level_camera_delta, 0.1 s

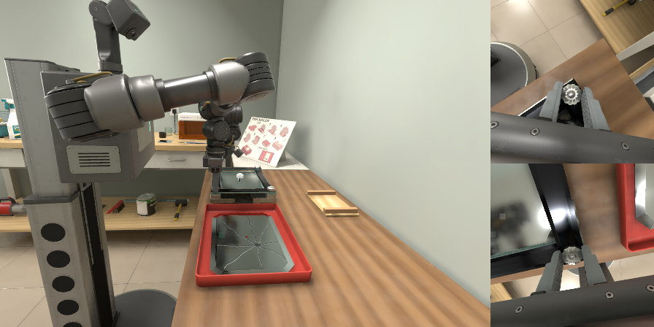R -98 305 801, 0 100 0, 9 0 -100, 29. L -134 303 1098, -39 86 32, 64 0 77, 29. Base. Camera 366, 1 26 97, 100 -4 0

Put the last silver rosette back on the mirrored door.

R500500500500500500515 L500500500499500499515 B500500500
